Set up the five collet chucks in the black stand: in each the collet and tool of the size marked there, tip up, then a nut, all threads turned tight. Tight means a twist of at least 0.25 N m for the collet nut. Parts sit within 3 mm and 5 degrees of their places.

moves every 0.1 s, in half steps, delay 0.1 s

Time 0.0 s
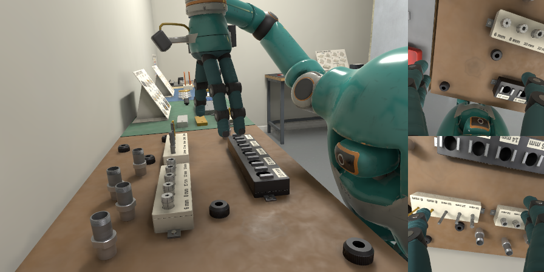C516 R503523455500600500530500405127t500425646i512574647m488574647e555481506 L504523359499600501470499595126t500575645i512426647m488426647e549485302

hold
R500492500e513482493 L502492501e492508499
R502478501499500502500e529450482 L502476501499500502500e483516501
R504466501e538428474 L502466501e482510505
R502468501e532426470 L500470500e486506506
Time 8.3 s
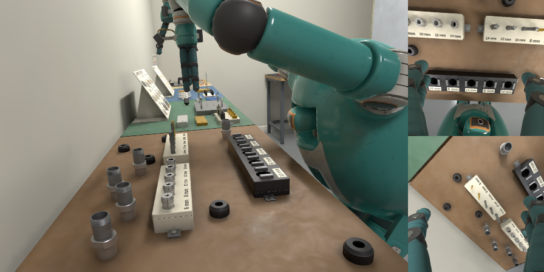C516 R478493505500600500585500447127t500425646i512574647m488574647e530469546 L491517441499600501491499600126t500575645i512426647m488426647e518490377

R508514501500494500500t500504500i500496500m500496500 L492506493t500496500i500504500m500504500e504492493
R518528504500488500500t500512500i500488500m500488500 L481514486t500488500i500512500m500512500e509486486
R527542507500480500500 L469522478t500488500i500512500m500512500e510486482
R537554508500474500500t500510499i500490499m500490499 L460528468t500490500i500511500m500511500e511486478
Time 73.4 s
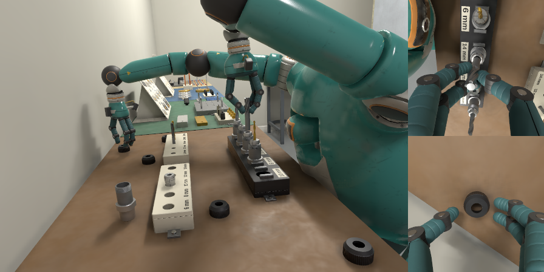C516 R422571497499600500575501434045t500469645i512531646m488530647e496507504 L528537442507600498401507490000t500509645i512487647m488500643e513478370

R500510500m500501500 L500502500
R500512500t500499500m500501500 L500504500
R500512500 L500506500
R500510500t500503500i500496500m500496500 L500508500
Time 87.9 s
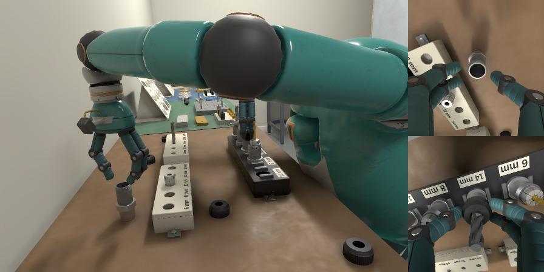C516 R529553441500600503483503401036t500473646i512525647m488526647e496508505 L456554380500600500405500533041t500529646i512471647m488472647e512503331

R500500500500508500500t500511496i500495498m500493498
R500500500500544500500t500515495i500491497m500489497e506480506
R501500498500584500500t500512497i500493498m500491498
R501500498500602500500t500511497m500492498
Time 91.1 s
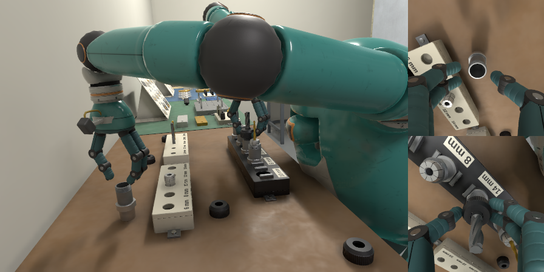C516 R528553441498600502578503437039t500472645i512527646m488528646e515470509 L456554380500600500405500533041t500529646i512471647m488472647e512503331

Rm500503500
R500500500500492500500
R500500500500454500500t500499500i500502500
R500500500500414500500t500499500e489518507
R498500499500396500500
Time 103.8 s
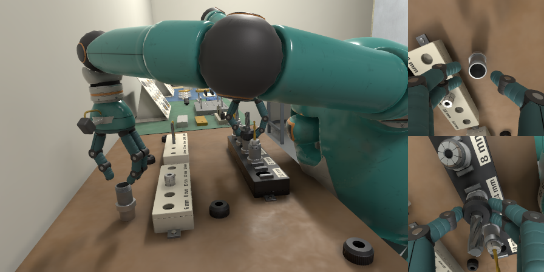C516 R528554441497600501593503463033t500475646i512524646m488525646e513473509 L456554380500600500405500532041t500529646i512471647m488472647e512502331

R500500500500526500500t500499500i500501500m500501500
R500502500500508500500t500498500i500502500m500502500
Rt500497500i500503500m500503500
Rt500496500i500504500m500504500
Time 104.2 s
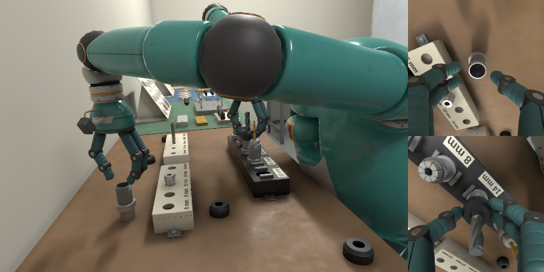C516 R528554441498600501578503437037t500473646i512526647m488527647e514471509 L456554380500600500405500533041t500529646i512471647m488472647e512502331

Rt500495500i500504500m500504500
Rt500497500m500502500
R500498500500492500500
R500498500500454500500
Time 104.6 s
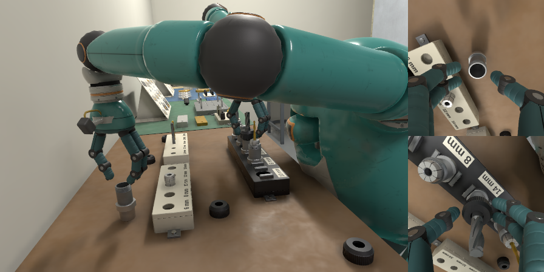C516 R528554441498600502579503439046t500468646i512531647m488531647e514471509 L456554380500600500405500533041t500529646i512471647m488472647e512502331

R498500499500414500500e489518507
R498502499500396500500
R500500500500392500500
R500500500500392500500e488524511
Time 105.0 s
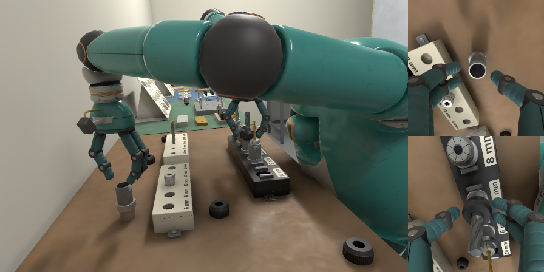C516 R528554441497600500600503507046t500468646i512531647m488531647e511476511 L456554380500600500405500532041t500529646i512471647m488472647e512502331

R501500498500392500500
R501500498500390500500
R500500500500392500500e488526505
R500500500500392500500
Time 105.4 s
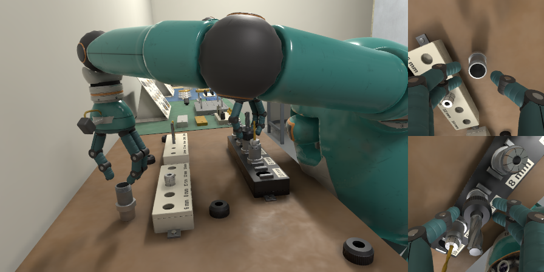C516 R528554441498600498569503572046t500468646i512531647m488531647e508481512 L456554380500600500405500533041t500529646i512471647m488472647e512503331

R502500501500392500500
R502500501500392500500e489526503
R500500500500392500500
R500500500500390500500
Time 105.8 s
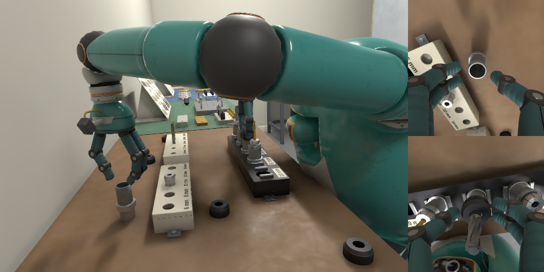C516 R528554441501600498484503599046t500468646i512531647m488531647e505488513 L456554380500600500405500533041t500529646i512471647m488472647e512503331

R501500498500392500500e487524494
R501500498500392500500
R500500500500394500500e489522494
R500500500500392500500
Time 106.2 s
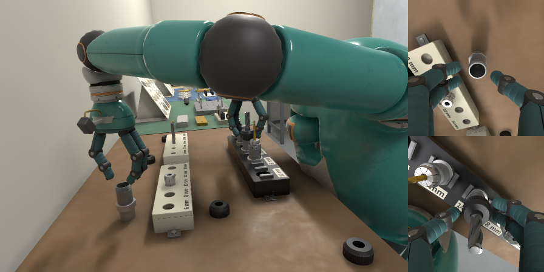C516 R529553441502600499417502556046t500468646i512531647m488531647e502494512 L456554380500600500405500532041t500529646i512471647m488472647e512503331

R502500501500390500500
R500500500500392500500e488524490
R500500500500392500500
R500500500500392500500
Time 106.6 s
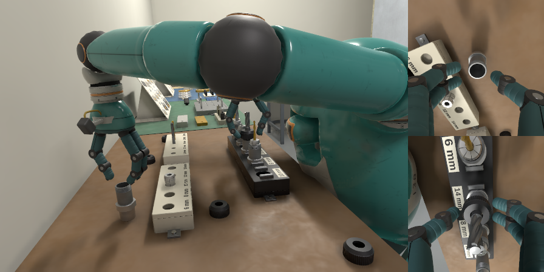C516 R529553441502600501401502486046t500468646i512531647m488531647e500498510 L456554380500600500405500533041t500529646i512471647m488472647e512503331

R499500502500394500500e490524491
R500500500500392500500
R500500500502390501500t500505500i500495500m500496500
R500500500500392500500m500495500e491526489
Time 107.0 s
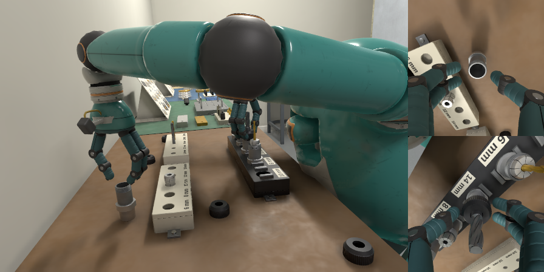C516 R529553441501600502443502418046t500468646i512531647m488531647e498504507 L456554380500600500405500533041t500529646i512471647m488472647e512503331

R500500500500400500500t500506500i500495500m500495500
R500500500500438500500t500506500i500495500m500495500
R500500500500478500500t500501500i500495500m500495500
Rt500504498i500497499m500498499
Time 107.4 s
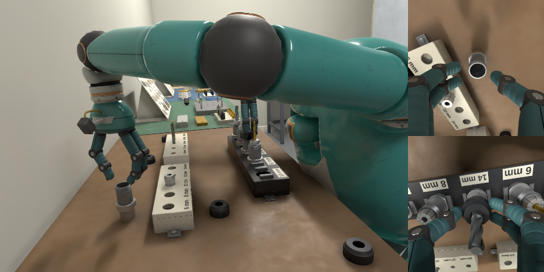C516 R529553441500600502498502400036t500473646i512526647m488526647e496509505 L456554380500600500405500533041t500529646i512471647m488472647e512503331

Rt500510497i500494498m500494498
Rt500516495i500490497m500490497
Rt500517495i500489497m500488497
R500500500500524500500t500523492i500483495m500483495 L497508501
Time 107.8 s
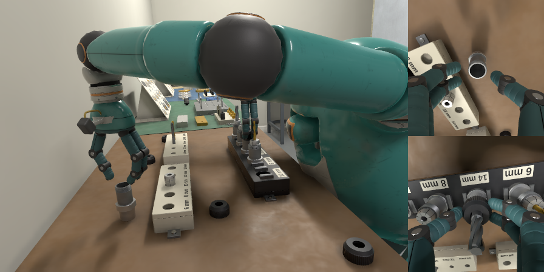C516 R529553441500600503498503400034t500474646i512525647m488526647e496509505 L456554380500600500405500533041t500529646i512471647m488472647e512503331

R500500500502568501500t500525490i500481494m500481494e505478504 L494524505
R498500499502598501500t500525490m500480494 L494536506t500498500i500501500m500501500
R498500499500606500500i500480494e510470514 L497536503t500493498i500505499m500505499
R500500500500606500500 L499530502t500497500i500502500m500502500
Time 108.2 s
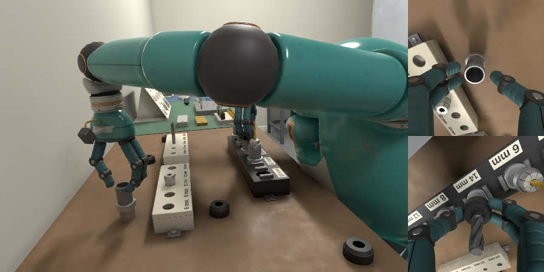C516 R529553441501600503439503421033t500475645i512524647m488526646e498504507 L455560381500600500405500532037t500527645i512472646m488473646e511506332

R500500500500606500500 L499522502t500493498i500506499m500506499
R500500500500608500500e509472511 L500512500t500497501i500504501m500504501
R499500502500608500500 L500504500t500497501
R499500502502608501500e514468509 L500502500t500498501i500504500m500504500
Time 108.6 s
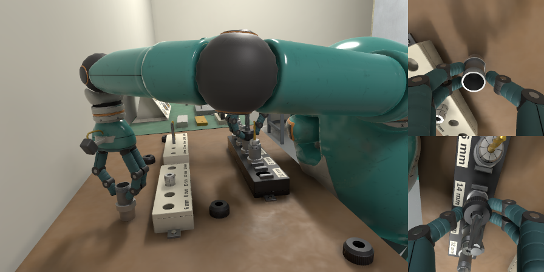C516 R529553441502600501400502490033t500475645i512524647m488525646e500499509 L455563381500600500405500532027t500522645i512477647m488478647e511507332

R500500500502606501500 L500504500t500496500i500505500m500506500
R500500500500606500500 Lt500498500i500501500m500501500
R499500502500608500500e513474511 Lt500491497i500506498m500507498
R499500502500608500500 Lt500482493i500514495m500514495
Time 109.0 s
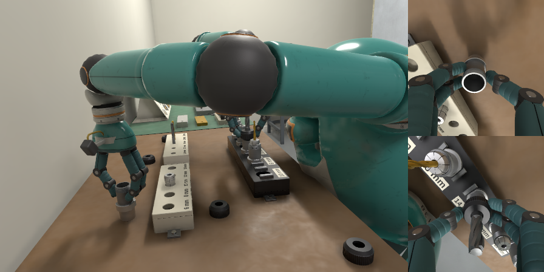C516 R528554440502600499418502557033t500475645i512524647m488525646e502494511 L455564381500600500405500533025t500521646i512478647m488479647e511507332

R501500503500606500500e515474507 Lt500476488i500519492m500520492
R501500503500606500500 Lt500477489i500518493
R501500503500606500500e515474500 Lt500477489i500519493m500520492
R502500501502606501500
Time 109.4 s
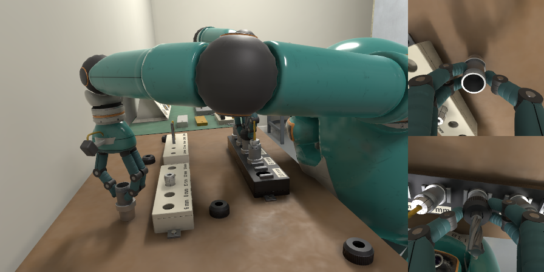C516 R528554441501600498486502599033t500475645i512524647m488525647e505489512 L455564381500600500405500533021t500519645i512480646m488480646e511507332

R502500501502606501500e513468498
R501500503500608500500
R502500501500608500500
R502500501500606500500e514472496
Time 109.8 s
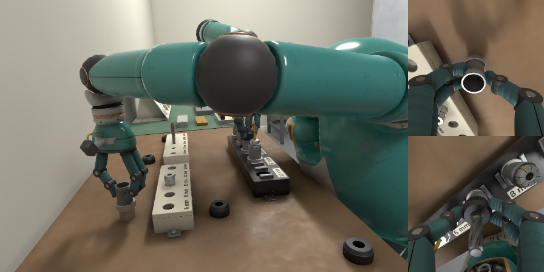C516 R528554441499600499570502572033t500475645i512524647m488525647e508481512 L455564381500600500405500533021t500519645i512480646m488480646e511507332

R500500500500606500500
R500500500500608500500
R500500500502608501500e514472490
R500500500502590501500
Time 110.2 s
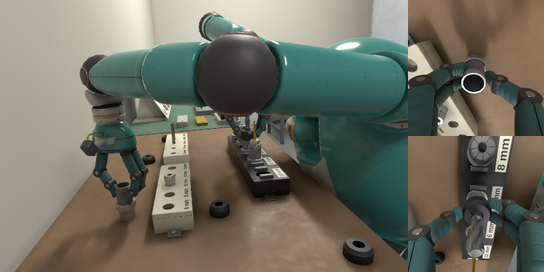C516 R528554441498600500600502499033t500475645i512524647m488525647e511475510 L455564381500600500405500533021t500519645i512480646m488480646e511507332

R500500500499560502500
R500500500499540502500
R500500500500534500500
R500500500500534500500
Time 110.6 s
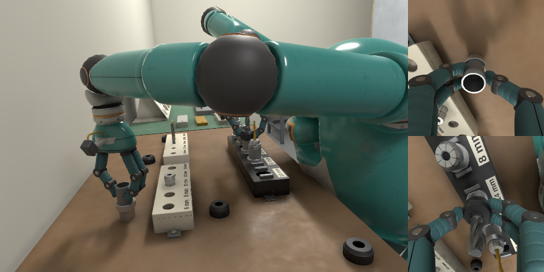C516 R528554441498600501594502465033t500475645i512524647m488525647e513473510 L455564381500600500405500533021t500519645i512480646m488480646e511507332

R500500500500534500500
R500500500500534500500
R498500499500534500500e508486494
R498500499499528502500
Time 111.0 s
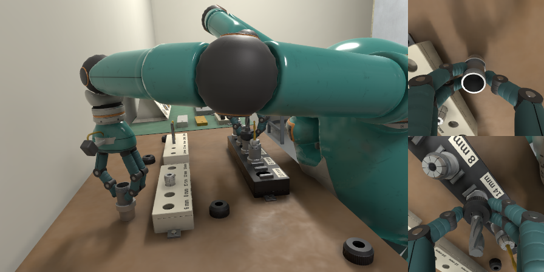C516 R528554441499600501582502443033t500475645i512524647m488525647e513472509 L455564381500600500405500532021t500519645i512480646m488480646e511507332

R498500499499520502500
R498500499500514500500
R500500500500500500500 L500500500
hold
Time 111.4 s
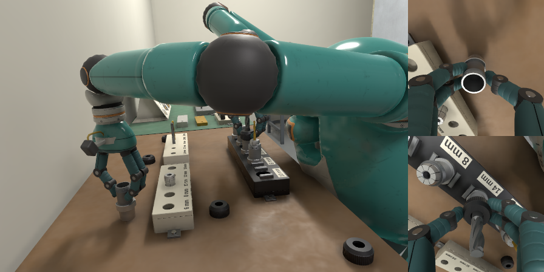C516 R528554441499600501574502433032t500475645i512523647m488525647e514470509 L455564381500600500405500532021t500519645i512480646m488480646e511507332

hold
hold
hold
Rt500522491i500483494m500481494 L500480500
R498496499t500510497i500492498m500491498 L506458502500502500500t500480491i500516494m500518493
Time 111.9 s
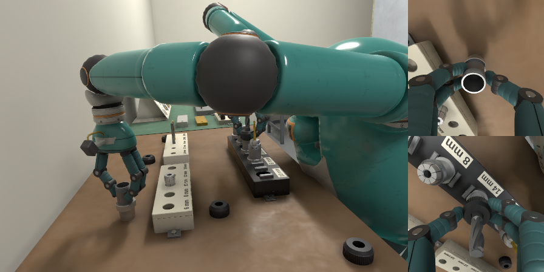C516 R529554441498600501576502435032t500475645i512523647m488525647e514470509 L455564381501600500405501532021t500519645i512480646m488480646e511507332

R500480500t500499500i500501500m500501500 L523440507500512500500t500481492i500515495m500516494
R500460500t500498500i500502500m500502500 L546434513500522500500t500483493i500514496m500515495
R501442498t500497500i500502500m500502500 L564440516500530500500t500484494i500513496
R499436502t500493500i500507500m500506500e517492520 L572454519500534500500m500514495
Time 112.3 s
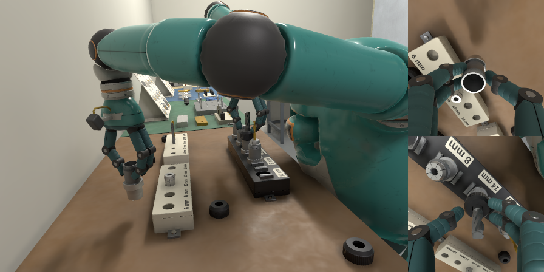C516 R528546441498600501576502435036t500473645i512525647m488527647e517468511 L464550384500600500411500546022t500519645i512480647m488480647e514500329

R489428509501496498500m500504500e512504529 L574468519500536500500t500485494
R472428521501490498500 L573476521501536498500i500512496
R449458541500480500500 L575486522501536498500m500513495
R431494558500474500500 L575496522501534498500
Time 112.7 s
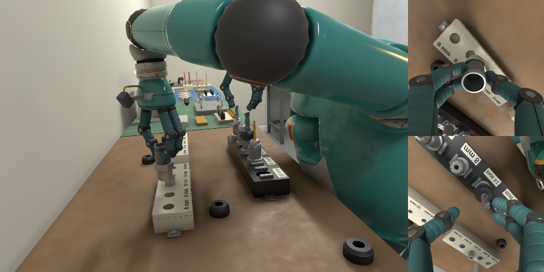C516 R522532446499600500581501441047t500468645i512531647m488531647e520471520 L481545388499600500428500569022t500519645i512480647m488480647e518498324

R423514564501472498500 L575500522501534498500
R421518563502470501500 L574500519501536498500e509492490
R421520563502470501500 L574502519501536498500t500485494e505492497
R423520564500470500500t500504500i500495500m500495500 L575502522500536500500m500513496e503494499
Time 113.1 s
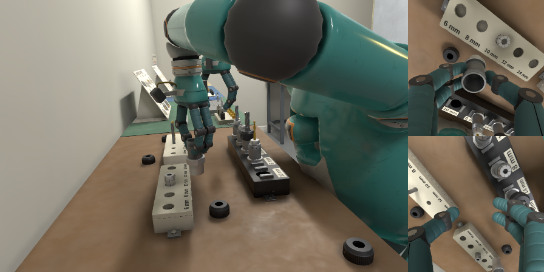C516 R507535458500600500591501458047t500467645i512531647m488531647e521479530 L495546392500600500446500584022t500519645i512480647m488480646e519497322

R423520564500470500500t500512500i500487500m500488500 L575502522501536498500e501492503
R423520564502470501500t500512500m500487500 L574502519501534498500
R423518564501470503500t500501500i500498500m500498500 L573500521501534498500
R421520563499470502500t500506498i500494498m500494498 L576502520501536498500
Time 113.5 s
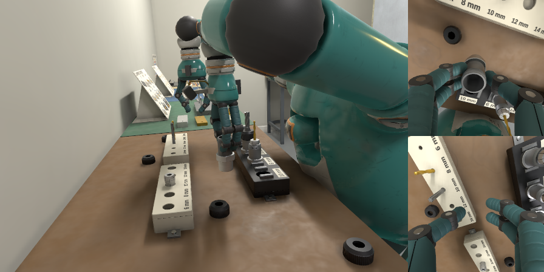C516 R490539472500600500598500480026t500478645i512521647m488521647e524486537 L512547397499600500470500596022t500519645i512480647m488480647e519496323

R424522562500470500500t500502499i500498499m500498499 L575502522500536500500
R429524559502472501500t500508498i500493498m500493498e497512503 L571506520500534500500
R446524544501478503500t500511497i500491498m500491498 L558510516501528498500
R467522525499486502500t500513496i500490497m500490497 L543514509501520498500
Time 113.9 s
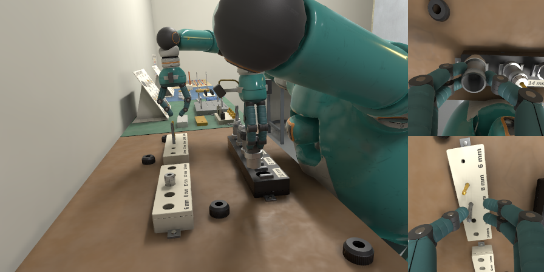C516 R472545486500600500600500502014t500484643i512515645m488515645e523492540 L529549402499600500499500600022t500519645i512480647m488480647e516495328

R484516512t500497501i500502501m500502501 L523508505501512498500
Rt500492504m500506503
L500498500
Ri500503501m500503501
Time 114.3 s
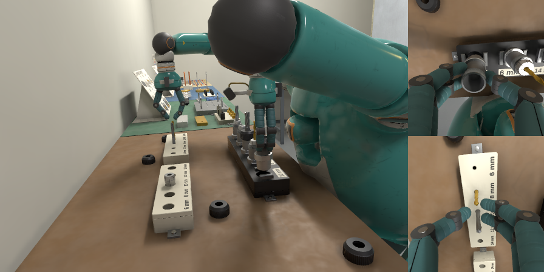C516 R470547488500600500600500505016t500483645i512515646m488516646e523493540 L532550403500600500504500600022t500519645i512480647m488480647e515495330

hold
hold
R503512499 L499506502496500501500
R504524499 L499516502493502502500
R504536499 L499524502
